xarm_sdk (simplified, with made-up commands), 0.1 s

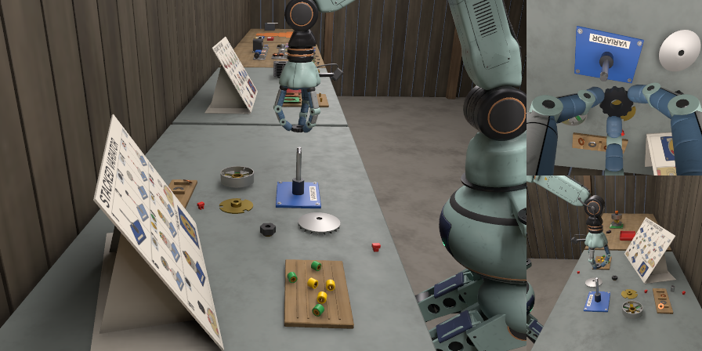R 402 84 193, -1 1 -100, 11 99 0, 31, tips 0 -21 147, 22 12 146, -21 12 147. Base. Camera 175 1199 512, 25 -89 -37, -96 -27 0
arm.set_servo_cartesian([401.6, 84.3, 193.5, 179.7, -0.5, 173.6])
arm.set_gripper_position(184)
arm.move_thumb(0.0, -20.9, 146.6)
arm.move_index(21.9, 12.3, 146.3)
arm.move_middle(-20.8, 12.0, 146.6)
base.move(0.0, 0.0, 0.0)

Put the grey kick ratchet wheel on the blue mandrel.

arm.set_servo_cartesian([406.9, 75.4, 177.5, 180.1, -0.2, 173.6])
arm.set_gripper_position(96)
arm.move_thumb(0.0, -15.7, 144.8)
arm.move_index(14.7, 8.7, 143.9)
arm.move_middle(-14.6, 8.3, 144.1)
